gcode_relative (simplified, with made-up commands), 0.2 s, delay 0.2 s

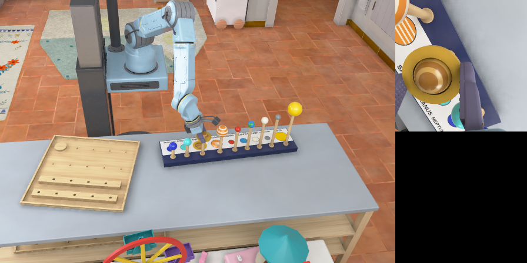R 282 -525 133, 40 -11 -91, -21 -98 3, 59. Camera 27 -1695 1199, 15 75 -65, 99 -15 5

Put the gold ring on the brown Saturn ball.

G91 G1 X0.0 Y0.0 Z0.0 A0.0 B0.0 C0.0 S70.8
